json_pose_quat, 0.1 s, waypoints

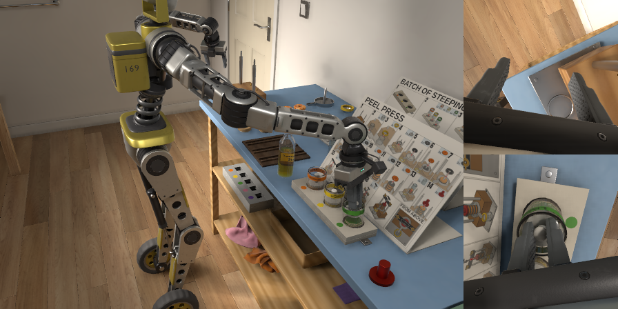R 392 -691 81, 7 -20 -98, -94 -35 0, 14. L 384 366 170, 26 32 -91, 78 -62 0, 72. Base. Camera -234 -1356 716, 33 81 -49, 93 -37 0
{"right": {"position": [0.392, -0.691, 0.081], "rotation": [0.061, 0.818, -0.565, 0.088], "gripper": 0.014}, "left": {"position": [0.384, 0.366, 0.170], "rotation": [0.091, -0.880, -0.426, -0.189], "gripper": 0.072}, "base": [0.000, 0.000, 0.000]}

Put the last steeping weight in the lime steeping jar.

{"right": {"position": [0.391, -0.690, 0.064], "rotation": [0.061, 0.818, -0.565, 0.087], "gripper": 0.007}, "left": {"position": [0.384, 0.367, 0.170]}}
